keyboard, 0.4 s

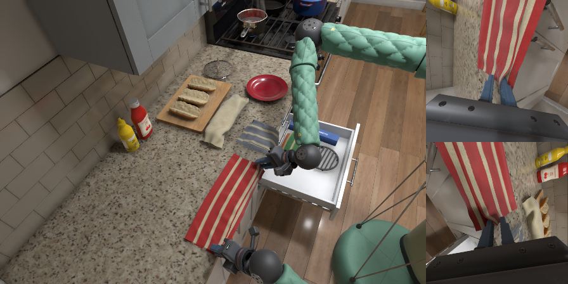R 111 904 632, -72 61 33, -50 -78 37, 15. L -64 907 304, -67 61 43, 53 79 -30, 15. Base. Camera 1366, -6 76 64, 100 8 0

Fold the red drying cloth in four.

R> d11 r10 s5 L> d11 r11 s6
